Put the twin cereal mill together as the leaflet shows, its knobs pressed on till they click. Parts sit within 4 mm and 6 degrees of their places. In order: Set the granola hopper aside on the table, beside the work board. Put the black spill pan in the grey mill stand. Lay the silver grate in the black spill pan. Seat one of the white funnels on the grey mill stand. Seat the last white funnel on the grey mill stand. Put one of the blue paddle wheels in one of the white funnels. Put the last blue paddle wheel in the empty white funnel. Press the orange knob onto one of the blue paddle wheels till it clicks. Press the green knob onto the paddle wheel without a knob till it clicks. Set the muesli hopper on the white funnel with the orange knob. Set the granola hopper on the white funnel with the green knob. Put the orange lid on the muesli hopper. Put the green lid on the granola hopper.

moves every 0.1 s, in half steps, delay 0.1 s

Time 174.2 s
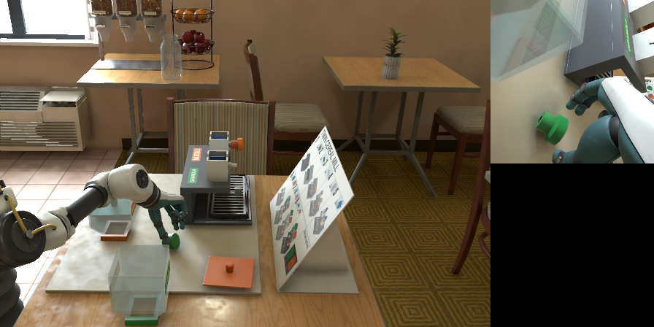C525 R457674522532594490528500596056t515511624i524582625m506583625r490540566l479539560e398623433

hold
hold
R499498503
hold
hold
R499498503
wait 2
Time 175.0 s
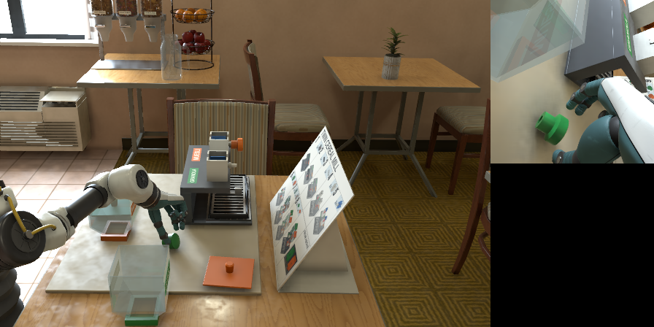C525 R457674522532594490528500596056t515511624i524582625m506583625r490540566l479539560e398623434

R500510500500502500500
R500522500
R498524501502502499500
R499520503
hold
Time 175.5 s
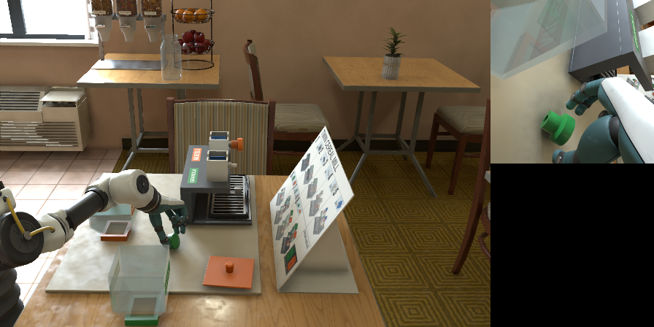C525 R457678522532594490530500596056t515511624i524582625m506583625r490540566l479539560e395624435

R499502503
hold
R498498501t500512500i500488500m500489500
hold
Rt500511500i500489500m500489500
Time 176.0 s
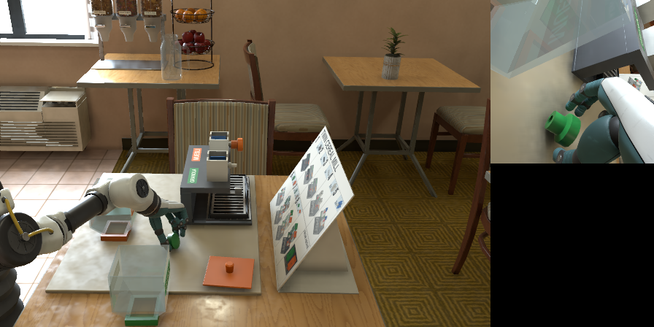C525 R457680522532594491530499596040t515519624i524574625m506574625r490540566l479539560e395624435

Rt501507498i499497499m500498499r500500499l500500499
Rt502521494i498491497m500493497r500500497l500500498
Rt504534488i498484495m499487495l501500497
Rt503530491r500500497
Rt503522494i498484496m500490497r500500497l501501497
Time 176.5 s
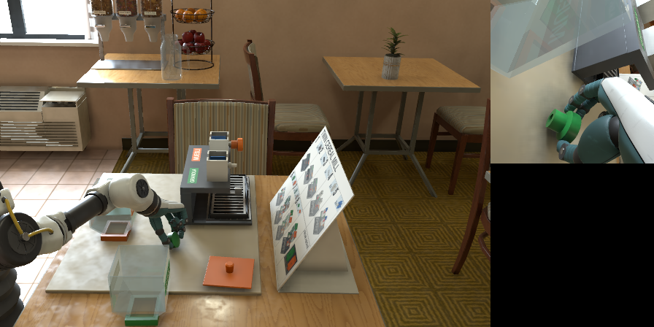C525 R457680522532594491530499596031t514525623i525574625m505567623r490540563l479539557e395624435

Rt503519495i497482496m501496499r500500497
Rt504516496i497486498m501501501r500500497l500500498
Rt503514497i497487498m501502501r500500497l500500498
R499484503t503511498i497487498m501502501l500500498
R501462504t502508499i497487498m501502501r500501498l500501498
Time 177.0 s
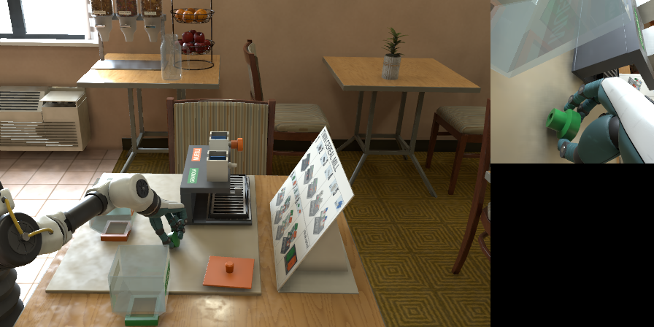C525 R457679522532594491530499596031t514526624i525576626m506567623r490540559l479540554e395624435

R512438511503498503500t502507499i498488498r500501498l500501498
R526424523508496506500m501503501
R542418537516494510500t502507498m501504501r499501499l500501499
R553418546519492513500t502506499l500501499
R561418552521490514500t502505499i497489498m500504501r500502499
